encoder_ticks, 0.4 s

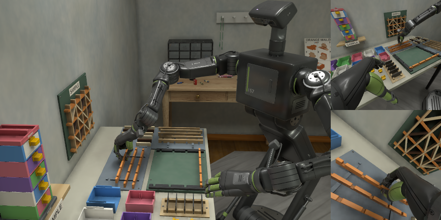R joints 86 28 -112 70 51 -66 98, 644 -246 34, 4 -3 -100, 79 -61 5, 3, tips 15 38 124, 24 55 126, 7 55 125, -10 35 63, -21 41 52. L joints 57 51 -47 66 117 -76 -34, 534 272 146, -26 -46 -85, -70 70 -16, 96, tips 15 12 123, 21 -106 124, 4 -106 125, -13 -107 122, -28 -104 102. Torso joints 417. Base. Camera 1103 815 731, -50 -78 -38, -84 54 -2
3024,2369,779,2845,2628,1301,3163,3,15,38,124,24,55,126,7,55,125,-10,35,63,-21,41,52,2701,2625,1510,2798,3374,1179,1659,96,15,12,123,21,-106,124,4,-106,125,-13,-107,122,-28,-104,102,417,0,0,2048

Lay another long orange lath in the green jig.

3066,2388,779,2971,2630,1215,3220,0,17,59,115,22,44,121,6,44,120,-10,35,63,-21,41,52,2702,2626,1511,2798,3374,1178,1659,96,15,12,123,21,-106,124,4,-106,125,-13,-107,122,-28,-104,102,417,0,0,2048
